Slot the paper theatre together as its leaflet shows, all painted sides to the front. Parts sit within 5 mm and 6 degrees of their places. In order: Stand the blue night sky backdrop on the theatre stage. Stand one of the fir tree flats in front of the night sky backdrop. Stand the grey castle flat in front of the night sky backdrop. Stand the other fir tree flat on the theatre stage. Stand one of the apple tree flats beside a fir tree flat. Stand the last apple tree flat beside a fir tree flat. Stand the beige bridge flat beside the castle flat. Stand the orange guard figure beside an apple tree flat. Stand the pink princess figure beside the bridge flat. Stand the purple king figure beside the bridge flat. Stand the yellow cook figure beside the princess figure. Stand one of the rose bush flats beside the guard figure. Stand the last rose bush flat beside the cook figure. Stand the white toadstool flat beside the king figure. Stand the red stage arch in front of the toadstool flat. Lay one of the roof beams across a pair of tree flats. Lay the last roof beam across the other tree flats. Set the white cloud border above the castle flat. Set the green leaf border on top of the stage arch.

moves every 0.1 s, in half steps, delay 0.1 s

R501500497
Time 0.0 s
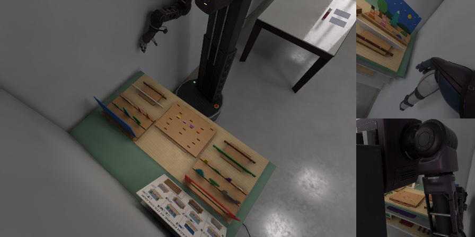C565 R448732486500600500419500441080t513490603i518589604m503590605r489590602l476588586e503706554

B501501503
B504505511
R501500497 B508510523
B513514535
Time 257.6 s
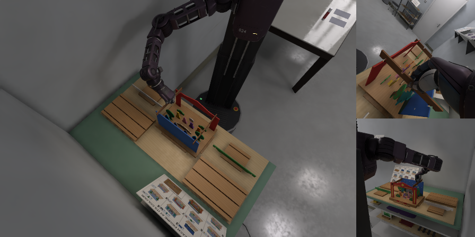C565 R484719378502600499585498448000t513532605i520545605m505543605r492536547l482535543e477662451

R503512501
R503512501
R503512501
R503510501
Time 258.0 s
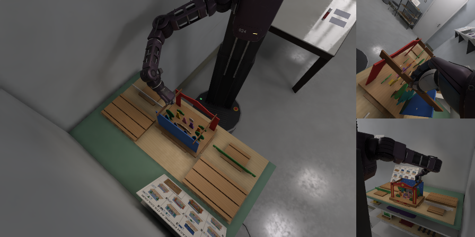C565 R484722378502600499585498448000t513532605i520545605m505543605r492536547l482535543e477663450

R503508501
R503508501
R504506502
R504506502
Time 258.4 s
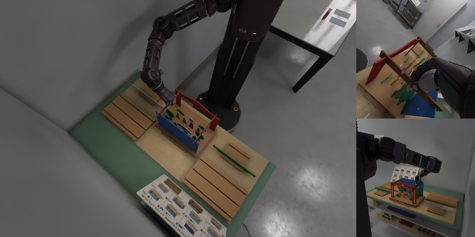C565 R484724378502600499585498448000t513532605i520545605m505543605r492536547l482535543e477664450

R504506502
R503506501
hold
R503500501
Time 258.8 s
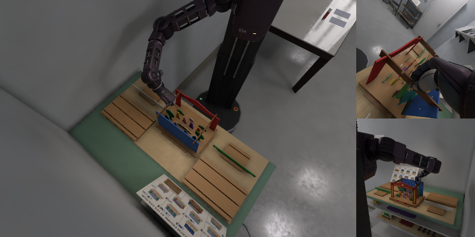C565 R484725378502600499585498448000t513532605i520545605m505543605r492536547l482535543e478665450

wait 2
Rt499508497i499498499m500496498
Rt500501500i500499500m500499500
Rt500498500i500502500m500502500
Rt500496500i500504500m500504500
Rt500492500i501509500m500510500r500500501l500500501
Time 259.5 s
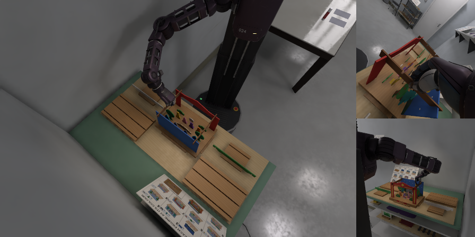C565 R484725378502600499585498448003t513530605i520547605m505545606r492536547l482535543e478665450

Rt500493499i500508500m500509500r500499503
Rt500496499i500504500r500498506l500499504
Rr500499504l500499503
Rl501498503
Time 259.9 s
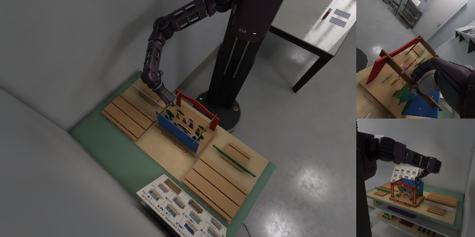C565 R484725378502600499585498448018t513524604i520554605m505554605r492534551l482534546e478665450

Rm501500500r500500502l501499503
R503498501
R503496501
R503486501t500501500r500500502l500500501
R501468502500502500500l500500501
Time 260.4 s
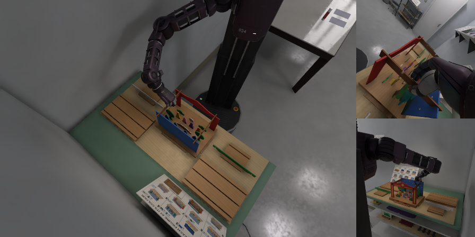C565 R484724378502600499585498448017t513524604i520554605m506554605r492534554l482533549e477664450

R497462506500508500500
R487472517500518500500r500499501
R477490524500528500500
R472508527497534499500
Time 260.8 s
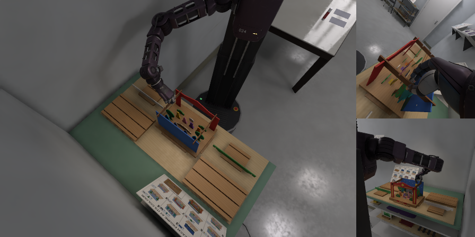C565 R482719381502600499579498438016t513525604i520554605m506554605r492534556l482533550e475661456

R473518529497536499500
R473522529498538501500
R473522529498538501500e492486543
R472524527498538501500e494484538
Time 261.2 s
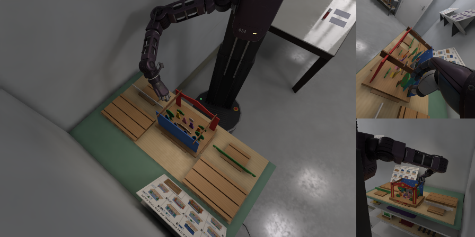C565 R475723386501600497560497420016t513525604i520554605m506554605r492533556l482533550e473660465

R470524528498538501500
R470524528500538500500
R471524530499538498500
R475524528497538499500
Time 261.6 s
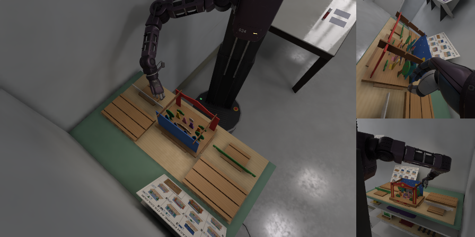C565 R469728392501600496537496407016t513525604i520554605m506554605r492533556l482533550e473657472

R472524527498538501500
R472524527498538501500
R472524527498538501500
R473524529499538503500
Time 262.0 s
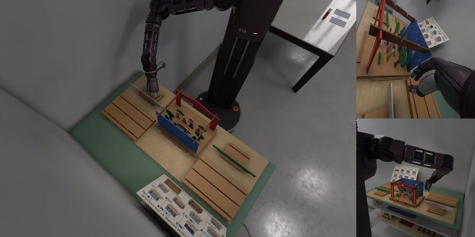C565 R463733397500600495511495401016t513525604i520554605m506554605r492533556l482533550e473656477

R472522527498536501500
R472522527500538500500
R472524527500538500500
R475524525498538501500
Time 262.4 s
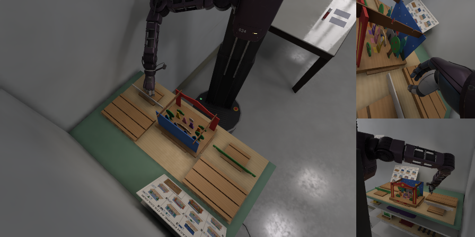C565 R456738403498600495485495401016t513525604i520554605m506554605r492533556l482533550e473655479

R474526526498538501500
R474526526498538501500
R471528526498538501500
R471532526498538501500
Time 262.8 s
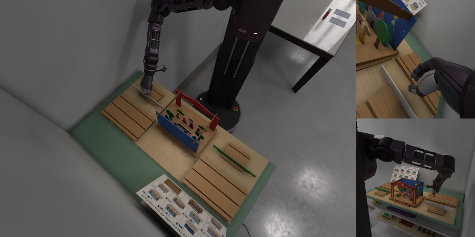C565 R451744408497600495461494408016t513525604i520554605m506554605r492533556l482533550e474659482

R471538526498538501500
R474544526498536501500
R480546521498530501500
R489540513500518500500
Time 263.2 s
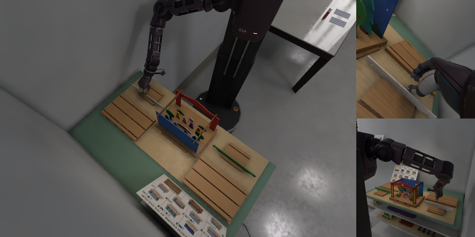C565 R445752414495600494440493421016t513525604i520554605m506554605r492533556l482533550e477667483

R496528505500508500500
hold
R502504499
hold
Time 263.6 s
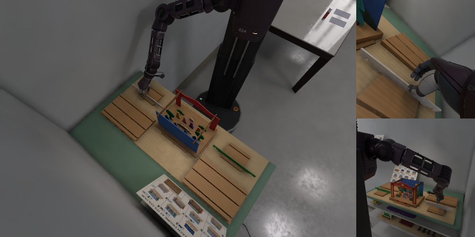C565 R444756414495600494437493423016t513525604i520554605m506554605r492533556l482533550e478670483

hold
R503518501
R502536499t500504501i500496501m500494500
R502540499
R503532498t500504500i500495500m500494500
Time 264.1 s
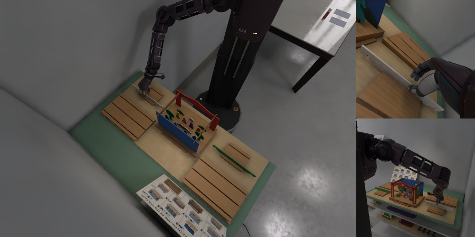C565 R444761414495600494437493423013t513526605i520552606m506551606r492533556l482533550e480675481

R503518501t500506499i500493499m500494499
R503506501t500506500i500493500m500494500
Ri500494500m500495500
Rt500502499i499499499m499499499
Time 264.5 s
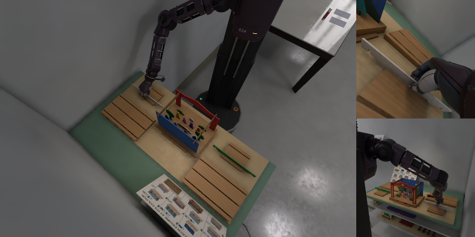C565 R444764414495600494437493423002t513531605i521546606m506545606r492533556l482533550e481677480

Rt501507497i498497498m499497498r500501499l500500499
Rt501513494i498496497m499495496r500500497l500500498
Rt502513495i499495498m500494497l501500498
Rt502513495i499494497m500493496l501500498
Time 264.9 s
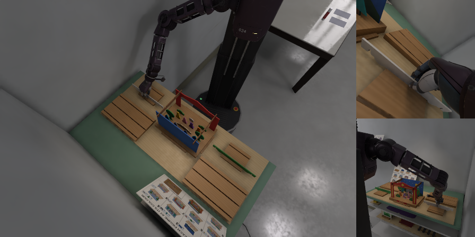C565 R444764414495600495437493423000t512533604i520545605m505545605r492534554l482533549e481677480

Rr500500498l501501498
Rt501512496r500500498
Ri498494498r500500498l500500498
R502488499
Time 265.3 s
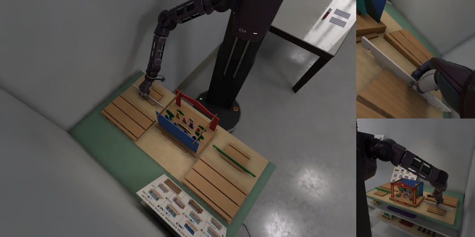C565 R444764414495600494437493423000t513533604i520545605m506545605r492533551l483533546e481677480

R502468499m498493497r500500498l500500498
R503444501
R503424501e473434517
R504412500t501513495r500501498l500501499
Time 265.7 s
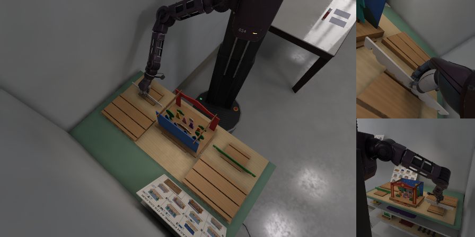C565 R444754414495600494437493423000t513532604i519545605m505544605r492533549l482533544e478669483

R507408496
R515408489
R521406484
R530408476r499501499l500501499
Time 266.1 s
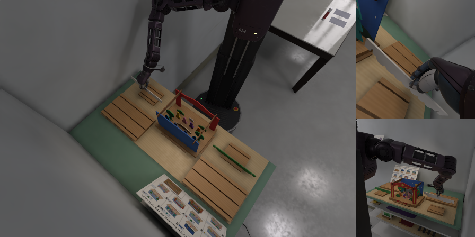C565 R446736412495600494437492423000t513532604i519545605m505544605r492534548l482534544e474654486

R540406468
R549410461
R558414453
R566424446
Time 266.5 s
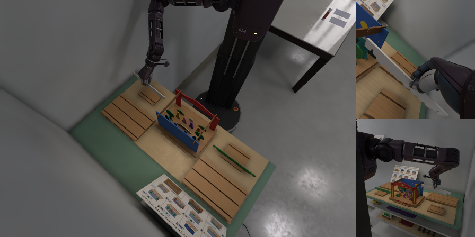C565 R455718405495600494437492423000t513533604i519545605m505544605r491535547l482535543e473647487

R571436439
R574454433t500513495r500501500
R579470425
R582486421
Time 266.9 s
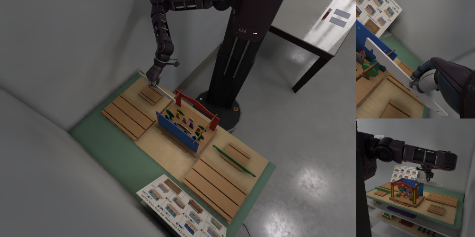C565 R469708392495600495437493423000t513533604i519545605m505544605r491536547l482535543e473657479

R581500420e517574412
R581510420e523566407
R581512420e524544404
R582512421e524522401
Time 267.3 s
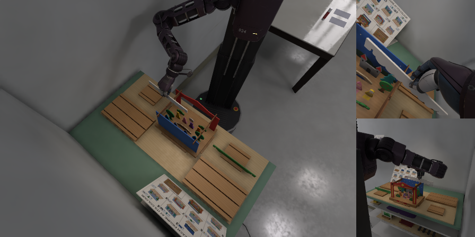C565 R485709376495600495437493423000t512533604i519545605m505544605r491536547l482535543e477670460

R578510423t499513495i500495498e520492401
R570512428e519478407
R558512435e521480419
R543514446e521484435
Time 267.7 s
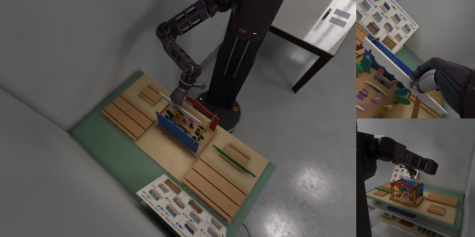C565 R499712361495600495437493423000t512533604i520545605m505544605r491536547l482535543e482668441

R528514456e518486451
R515516466e514488464
R503518473e510492476
R497514483e506494485
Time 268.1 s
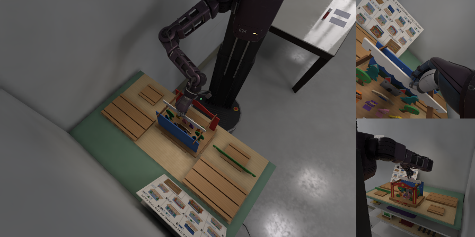C565 R502715353495600495437493423000t512533604i520545605m505544605r491536547l482535543e485665433

hold
R502498499
hold
hold
R504500500502498508500
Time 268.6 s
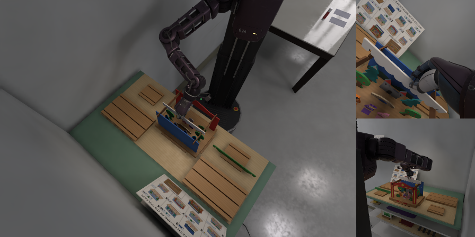C565 R502716352495600495437493423000t512533604i520545605m505544605r491536547l482535543e485665432

R505500497505496513500e506492485
hold
hold
hold
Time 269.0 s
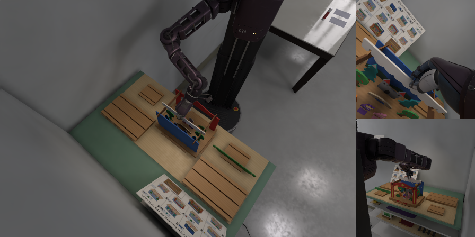C565 R502717352490599497439491421000t512533604i520545605m505544605r491536547l482535543e486664430

hold
hold
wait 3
Re498488497
hold
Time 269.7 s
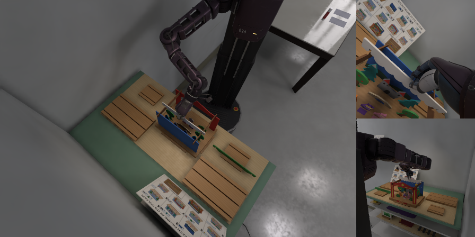C565 R502717352490599497439491421000t512533604i520545605m505544605r491536547l482535543e486663430

hold
R504502502
R504504502e499494498
R504508502
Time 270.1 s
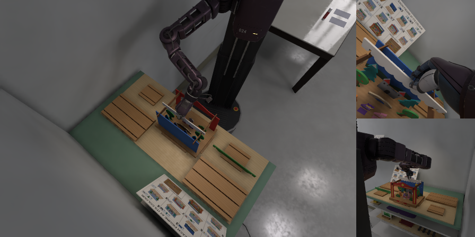C565 R502717352490599497439491422000t512533604i520545605m505544605r491536547l482535543e486662430

R503510501
R503512501
R503510501
R503510501
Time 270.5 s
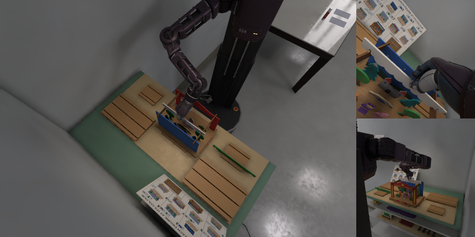C565 R502719352490599497439491422000t512533604i520545605m505544605r491536547l482535543e486663429

R504510502
R504510502
R503508501
R503506501
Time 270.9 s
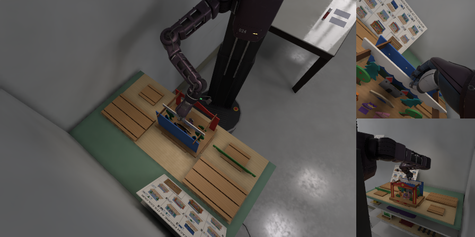C565 R502721352490599497439491422000t512533604i520545605m505544605r491536547l482535543e487664429

R503506501
R502504503
R502504503
hold
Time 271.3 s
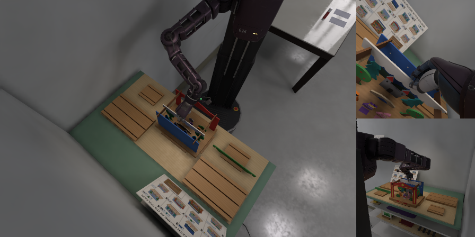C565 R502723352490599497439491421000t512533604i520545605m505544605r491536547l482535543e487665429

R503500501
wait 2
Rt500507498i499498499m500496498
Rt501500500i500500501m500499500
Rt500498500i500502500m500502500
Rt500496500i500504500m500504500
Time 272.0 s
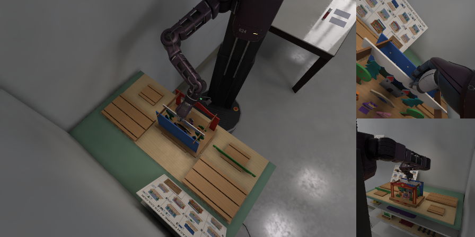C565 R502723352490599497439491421002t512531605i520546606m505545606r491536547l482535543e487665429

Rt500493499i501509499m500509499r500500501l500500501
Rt500493500i500508500m500508500r500499504l501498503
Rt500496500r500499503l500499503
Rr500499505l500498505
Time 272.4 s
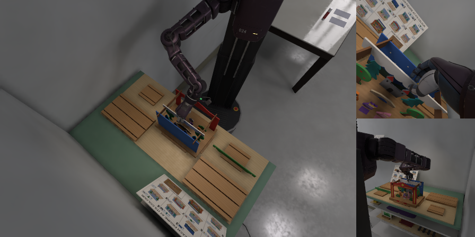C565 R502723352490599497439491421017t512524604i520554605m505554605r492535550l482534545e487665429

Rr500500503
R503498501r500500503
hold
R503496501r500500502l501500501
R503484501
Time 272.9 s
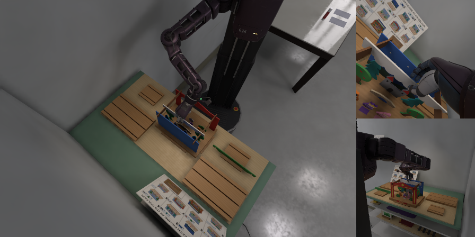C565 R502723352490599497439491421017t512524604i520554605m505554605r492535554l482533549e487665429

R503468501r500499501
R503460501
R503462501e493470495
R503472501
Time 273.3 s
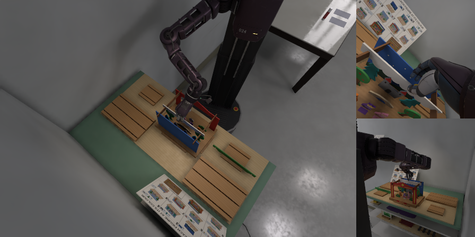C565 R502717352490599497439491421017t512524604i520554605m505554605r492534555l482533550e486661429

hold
hold
hold
hold
B502504500
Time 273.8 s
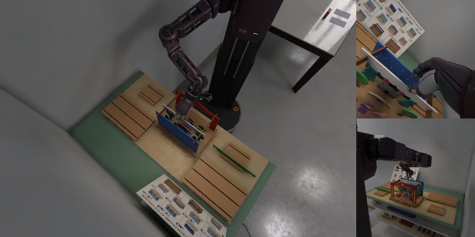C565 R502715352490599497439491421017t512524604i520554605m505554605r492534555l482533550e485660429

R504498502501500502500 B504512500
B507521500
B510530500
B513538500
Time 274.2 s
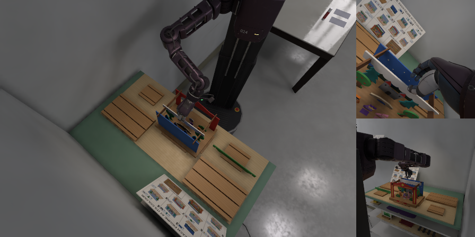C565 R507715349489599497439491421017t512524604i520554605m505554605r492534555l482533550e492659423

R503500498 B515545499
B518551499
B520556500
B521561500
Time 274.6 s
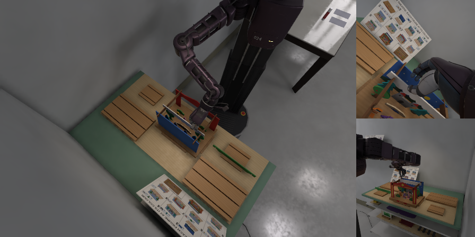C565 R524715336489599497439491422017t512524604i520554605m505554605r492534555l482533550e510659410

B521564499
B523567499
B523567500
B523566500
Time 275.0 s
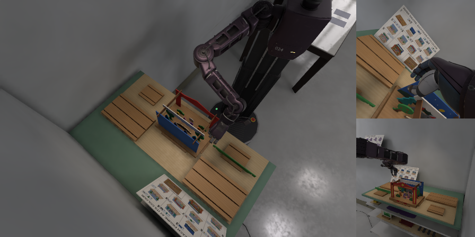C565 R547715318489599497439491422017t512524604i520554605m505554605r492534555l482533550e533659392

B522565499
B522564499
B520559500
B519555500
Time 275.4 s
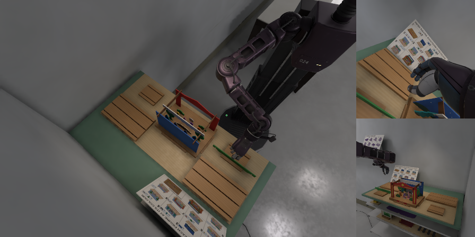C565 R569715300489599497438491422017t512524604i520554605m505554605r492534555l482533550e556659375

B517549500
B515542500
B512534499
B509526499
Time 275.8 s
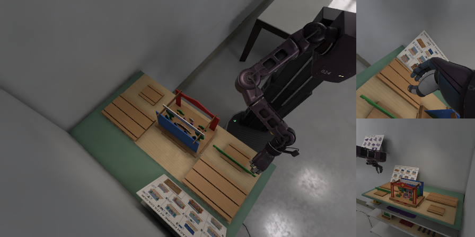C565 R587715287489599497438491422017t512524604i520554605m505554605r492534555l482533550e571659363

B506518500
B503509500
hold
hold
